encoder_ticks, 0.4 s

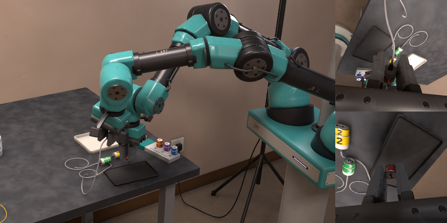R joints -23 64 71 -20 55 -8, 734 23 59, -1 4 -100, -69 72 3, 18. L joints -12 63 44 -5 72 -129, 826 106 173, 3 -27 -96, 61 -76 24, 21. Camera 1223 1405 875, -37 -83 -41, -92 38 5
1792,2771,2855,1821,2668,1955,18,1910,2760,2549,1995,2872,581,21

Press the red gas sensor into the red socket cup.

1852,2750,2800,2099,2668,2020,0,1908,2763,2553,1994,2864,584,0
